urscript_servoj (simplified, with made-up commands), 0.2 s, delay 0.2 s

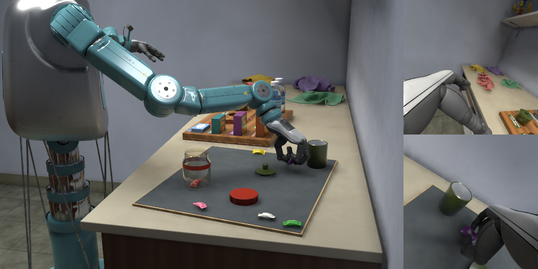R joints 50 27 -26 55 4 -73 65, 615 -448 26, 0 0 -100, 54 -84 0, 4, tips 18 32 107, 19 59 107, 7 43 67. L joints -25 45 38 138 33 -58 97, 429 430 247, 71 -41 -57, -50 -86 0, 96, tips 15 12 123, 21 -106 124, 4 -106 125. Torso joints 324. Base. Camera 4 -1550 484, 29 92 -28, 95 -30 -2
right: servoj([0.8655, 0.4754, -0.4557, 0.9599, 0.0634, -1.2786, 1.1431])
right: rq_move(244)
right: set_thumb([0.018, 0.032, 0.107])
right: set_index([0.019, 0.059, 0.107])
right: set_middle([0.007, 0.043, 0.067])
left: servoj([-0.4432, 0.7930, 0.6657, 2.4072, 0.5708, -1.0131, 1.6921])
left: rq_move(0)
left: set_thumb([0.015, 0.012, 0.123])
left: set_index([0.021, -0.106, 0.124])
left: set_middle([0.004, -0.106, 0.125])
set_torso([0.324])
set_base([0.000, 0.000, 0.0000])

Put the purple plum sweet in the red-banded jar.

right: servoj([0.8408, 0.4981, -0.4475, 1.0242, 0.0798, -1.3044, 1.1274])
right: rq_move(255)
right: set_thumb([0.018, 0.034, 0.105])
right: set_index([0.019, 0.055, 0.106])
right: set_middle([0.007, 0.044, 0.063])
left: servoj([-0.4441, 0.7923, 0.6670, 2.4087, 0.5709, -1.0136, 1.6920])
